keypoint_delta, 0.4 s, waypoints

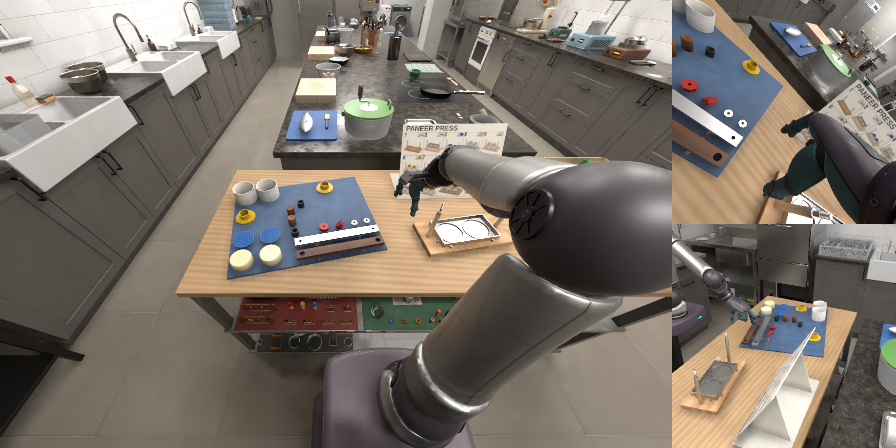R 221 481 528, 0 100 0, -27 0 96, 83, tips 15 -3 124, 23 95 127, 6 96 125, -10 40 66, -21 39 60. Base. Head 0 48. Camera 1510, 0 74 67, 100 0 0

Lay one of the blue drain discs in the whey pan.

R337536497516499506487500495t500500500i500504498m500500500r500500500l501500500 B500500500
